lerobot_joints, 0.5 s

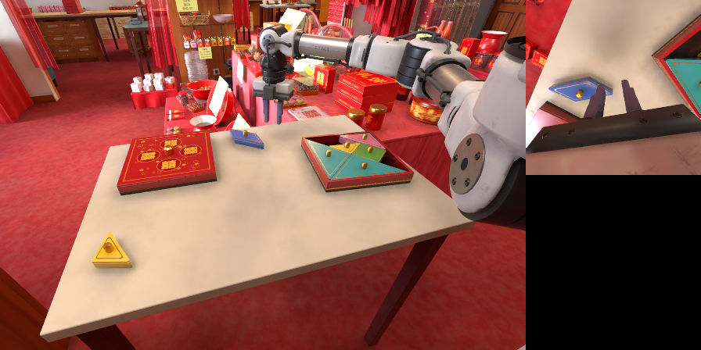R joints 33 91 -88 78 -89 92 -97, 838 61 91, -1 0 -100, -62 -79 0, 30. Torso joints 613. Base. Camera 123 294 441, 77 -21 -61, -27 -96 -1
{"j1.pos": 33.4, "j2.pos": 91.2, "j3.pos": -88.4, "j4.pos": 78.3, "j5.pos": -88.8, "j6.pos": 91.9, "j7.pos": -97.0, "grip.pos": 27, "t1.pos": 613.3, "forward.pos": 0.0, "left.pos": 0.0, "turn_left.pos": 0.0}

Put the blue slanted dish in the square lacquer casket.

{"j1.pos": 19.0, "j2.pos": 90.6, "j3.pos": -89.5, "j4.pos": 63.6, "j5.pos": -89.3, "j6.pos": 90.7, "j7.pos": -96.9, "grip.pos": 27, "t1.pos": 613.3, "forward.pos": -0.2, "left.pos": -0.1, "turn_left.pos": 0.0}
